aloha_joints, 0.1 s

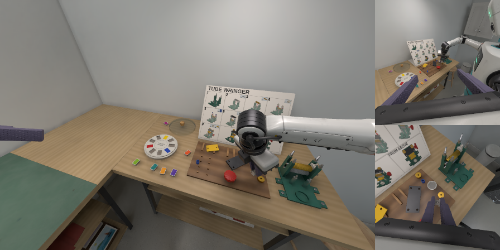R joints 96 34 -100 109 -104 101 139, 466 -219 77, 18 -39 -90, -91 -42 0, 17. L joints -29 57 83 127 -39 91 -12, 261 299 341, 44 -82 -38, -80 -54 25, 128. Torso joints 303. Base. Camera 157 9 488, 81 9 -58, 11 -99 0
[-0.504, 0.987, 1.452, 2.219, -0.675, 1.580, -0.210, 1.00, 1.673, 0.591, -1.750, 1.894, -1.823, 1.768, 2.417, 0.13, 0.303, 0.000, 0.000, 0.000]

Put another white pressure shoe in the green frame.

[-0.504, 0.988, 1.452, 2.219, -0.675, 1.580, -0.210, 1.00, 1.717, 0.693, -1.743, 1.962, -1.851, 1.732, 2.223, 0.00, 0.303, 0.000, 0.000, 0.000]
